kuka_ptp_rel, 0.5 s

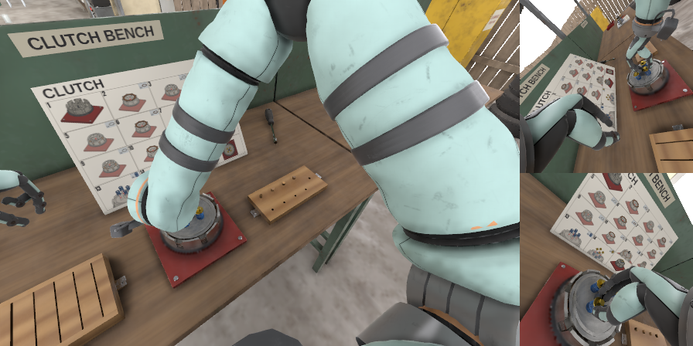R joints 133 26 -128 119 87 -62 156, 436 -43 124, 0 -1 -100, 97 -26 0, 19, tips 13 25 104, 20 57 105, 5 55 106. L joints 64 70 -41 113 111 -78 26, 477 177 221, 0 -1 -100, -61 79 -1, 5, tips 13 -27 105, 13 -52 106, 6 -37 62. Torso joints 271. Base. Head -29 41. Camera 117 -38 551, 60 -37 -71, -48 -87 5

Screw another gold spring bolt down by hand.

R: PTP_REL {A1 -8.31, A2 18.56, A3 -1.10, A4 0.95, A5 -38.02, A6 38.35, A7 -57.54}
R: GRIP(16.9)
L: PTP_REL {A1 -0.29, A2 0.27, A3 0.22, A4 0.05, A5 0.16, A6 0.17, A7 -0.33}
L: GRIP(5.0)
